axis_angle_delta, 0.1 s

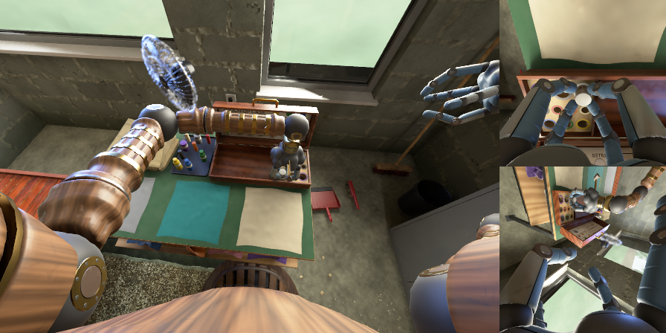R 609 -503 1243, 17 81 -56, 67 33 67, 40, tips 0 -30 179, 146 0 157, 0 30 179, -146 0 157. L 544 -114 899, 0 0 -100, -69 72 0, 34, tips 0 26 177, 29 0 179, 0 -28 179, -27 -1 178. Camera 105 -1 1631, 53 4 -85, 7 -100 0

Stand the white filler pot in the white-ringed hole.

right position: 0.0 0.0 0.0; gripper: 4.0; index: 0.0 0.0 0.1; middle: 0.0 0.0 0.0; ring: 0.0 0.0 0.0
left position: 0.0 0.1 0.0; gripper: 4.2; thumb: 0.0 0.7 0.2; index: 0.1 0.0 0.0; middle: 0.0 -0.1 -0.1; ring: -0.4 0.1 0.1
